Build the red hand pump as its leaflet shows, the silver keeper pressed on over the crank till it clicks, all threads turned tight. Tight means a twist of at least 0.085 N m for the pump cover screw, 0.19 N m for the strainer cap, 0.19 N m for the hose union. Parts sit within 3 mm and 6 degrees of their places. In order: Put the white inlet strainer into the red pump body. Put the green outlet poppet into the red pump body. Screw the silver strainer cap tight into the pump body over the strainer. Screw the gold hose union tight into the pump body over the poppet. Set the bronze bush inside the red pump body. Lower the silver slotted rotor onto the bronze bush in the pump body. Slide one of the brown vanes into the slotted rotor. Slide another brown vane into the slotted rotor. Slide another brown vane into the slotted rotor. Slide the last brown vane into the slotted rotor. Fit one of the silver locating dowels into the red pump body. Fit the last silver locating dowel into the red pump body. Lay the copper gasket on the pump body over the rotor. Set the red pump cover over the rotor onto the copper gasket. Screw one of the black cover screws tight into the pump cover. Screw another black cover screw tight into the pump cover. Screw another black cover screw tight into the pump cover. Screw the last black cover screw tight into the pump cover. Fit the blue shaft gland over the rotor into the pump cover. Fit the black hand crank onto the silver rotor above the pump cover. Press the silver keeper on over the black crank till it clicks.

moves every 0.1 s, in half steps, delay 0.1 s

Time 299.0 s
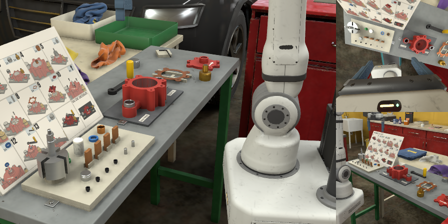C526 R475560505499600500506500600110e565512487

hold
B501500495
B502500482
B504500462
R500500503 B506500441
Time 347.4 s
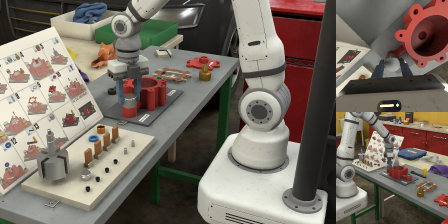C526 R473631533499600500588501547043e539516502

R500498500500550500500
R500498500500540500500
R500500500500486500500
hold
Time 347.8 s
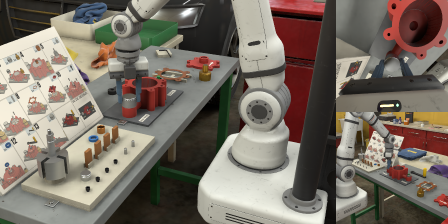C526 R473631533499600500598501520043e539516502

R500500500500482500500
hold
hold
R500500500500516500500
R500500500500530500500
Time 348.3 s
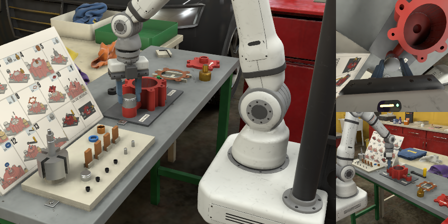C526 R473631533499600500595501532043e539516502

R500500500500528500500
hold
hold
hold
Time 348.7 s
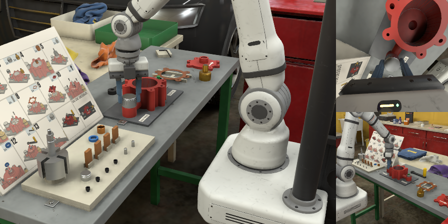C526 R473631533499600500598501518043e539516502

R500500500500502500510
R500500500500502500506
hold
hold
hold
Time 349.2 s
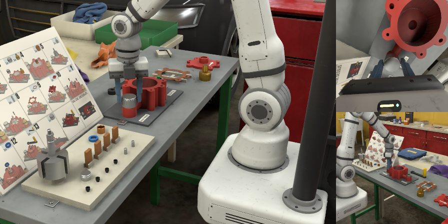C526 R473632533499600500598501518049e539516502

hold
R500472500499500502507
R502442504498496503500
R514418518498484503500
R532418539500470500500
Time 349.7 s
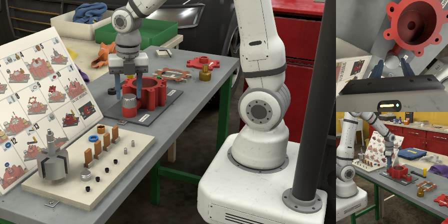C526 R473626533498600499598502519052e543515501

R552436568500458500500
R572460589500452500500
R584486604501450498500
R588502609501450498500
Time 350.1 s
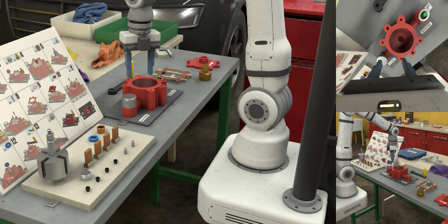C526 R482613545497600498590503543056e552513499

R589514607501450498500
R588520609501450498500
R586524608501450498500
R586528608501450498500
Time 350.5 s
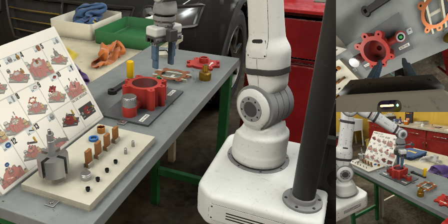C526 R500615567498600498570503572056e553514504

R589528607503450499500
R589530607503450499500
R586530608503450499500
R583530606501450498500
